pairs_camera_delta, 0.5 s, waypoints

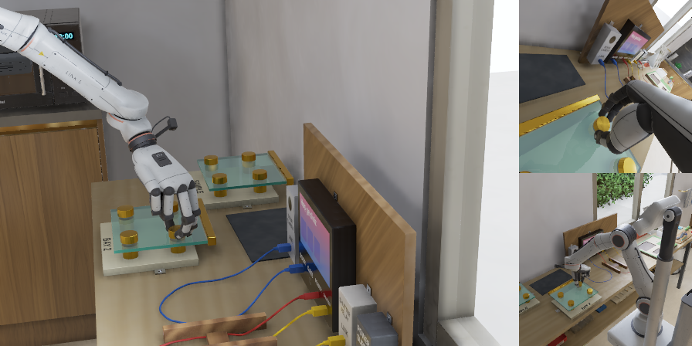R -190 124 1899, 3 94 33, 67 23 -71, 30, tips 22 40 176, 34 91 178, 8 91 177, -15 61 80, -31 60 72. Base. Camera 829, -3 -94 -34

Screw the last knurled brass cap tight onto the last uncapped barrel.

position x=+0 y=+0 z=-1 rotation rx=+0.4 ry=+9.7 rz=+3.6 grip=-15 thumb thumb_x=+3 thumb_y=+32 thumb_z=-10 index index_x=-3 index_y=-17 index_z=-6 middle middle_x=+0 middle_y=-12 middle_z=-5 ring ring_x=+0 ring_y=+0 ring_z=+0 little little_x=+1 little_y=-1 little_z=+0 | base forward=+0 left=+0 turn_left=+0.0
